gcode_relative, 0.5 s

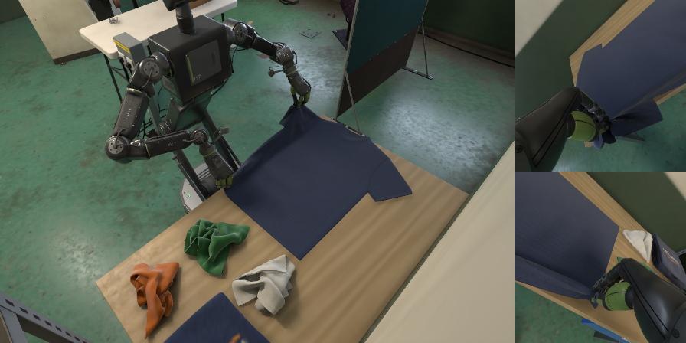R 438 -210 859, -1 0 -100, 100 -1 -1, 0, tips 16 39 126, 22 53 126, 5 53 126, -12 47 122, -28 49 109. L 381 283 937, 0 1 -100, -100 1 0, 0, tips 16 -40 125, 23 -53 126, 2 -47 125, -12 -47 122, -28 -49 109. Base. Camera 1136 -645 1849, -50 43 -76, 69 72 -5

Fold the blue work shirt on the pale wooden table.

T1 G91 G1 X22.2 Y0.1 Z7.0 A0.0 B5.8 C0.0 S0.0
T2 G91 G1 X64.9 Y0.7 Z20.9 A0.1 B4.1 C0.0 S0.0
